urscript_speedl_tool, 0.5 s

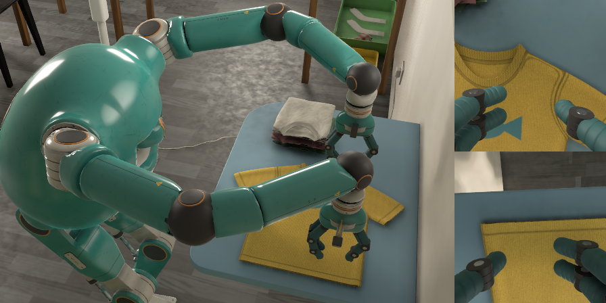R 223 899 700, -1 100 0, -96 -1 26, 43, tips 0 -31 145, 12 29 146, -12 29 146. L 296 887 975, 1 100 0, 96 -1 -26, 44, tips 0 31 145, 12 -30 147, -12 -30 147. Base. Camera 976, 0 66 75, 100 0 0

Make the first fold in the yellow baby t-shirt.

speedl(in_tool([0.000, 0.000, 0.000, 0.00, 0.00, 0.00]), a=5) # right
rq_move(167) # right
set_thumb([0.000, 0.000, 0.000]) # right
set_index([0.000, 0.000, 0.000]) # right
set_middle([0.000, 0.000, 0.000]) # right
speedl(in_tool([-0.002, 0.006, 0.019, 0.00, 0.00, 0.00]), a=5) # left
rq_move(166) # left
set_thumb([0.000, 0.000, 0.000]) # left
set_index([0.000, 0.000, 0.000]) # left
set_middle([0.000, 0.000, 0.000]) # left
set_base([0.000, 0.000, 0.000])
